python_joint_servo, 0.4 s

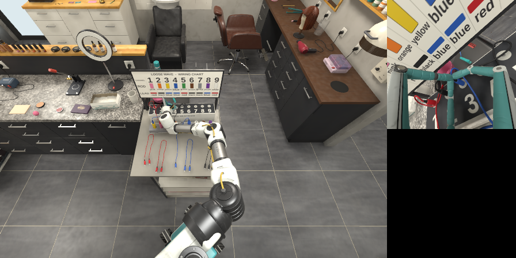R joints 62 42 -95 63 -1 -52 -84, 836 -490 1031, 75 -52 -41, -47 1 -88, 0, tips 0 -2 165, 7 4 166, -7 2 165. Torso joints 533. Base. Head -42 57. Camera 27 -55 2044, 40 -35 -85, -66 -75 0
arm.servo_j([1.086, 0.736, -1.654, 1.101, -0.011, -0.915, -1.474])
arm.gripper.move(0.000)
arm.move_thumb(0.000, -0.002, 0.165)
arm.move_index(0.007, 0.004, 0.166)
arm.move_middle(-0.007, 0.002, 0.165)
torso.move(0.533)
base.move(0.000, 0.000, 0.000)
head.move(-0.725, 1.003)

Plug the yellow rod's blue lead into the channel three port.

arm.servo_j([1.080, 0.757, -1.651, 1.160, -0.024, -0.953, -1.467])
arm.gripper.move(0.027)
arm.move_thumb(0.000, -0.020, 0.167)
arm.move_index(0.016, 0.010, 0.167)
arm.move_middle(-0.017, 0.010, 0.167)
head.move(-0.723, 1.003)
